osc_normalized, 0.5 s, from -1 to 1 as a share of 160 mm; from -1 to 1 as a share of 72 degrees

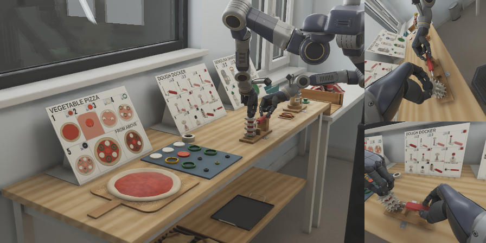R 409 -106 89, -1 67 -74, 100 2 0, 4, tips 15 33 124, 16 60 125, 6 44 74, -10 40 66, -21 39 60. L 409 38 130, 1 0 -100, -22 98 0, 23, tips 16 -28 124, 24 -65 125, 6 -65 125, -10 -43 56, -22 -42 51. Base. Camera -492 1786 713, 56 -77 -31, -81 -59 0

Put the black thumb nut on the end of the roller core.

[0.000, 0.000, 0.000, 0.000, 0.000, 0.000, 0.89, 0.000, 0.000, 0.000, 0.000, 0.000, 0.000, 0.000, 0.000, 0.000, 0.000, 0.000, 0.000, 0.000, 0.000, 0.000, -0.003, -0.002, 0.002, -0.002, -0.005, -0.803, 0.83, 0.000, 0.000, 0.000, 0.000, 0.000, 0.000, 0.000, 0.000, 0.000, 0.000, 0.000, 0.000, 0.000, 0.000, 0.000, 0.000, 0.000, 0.000]
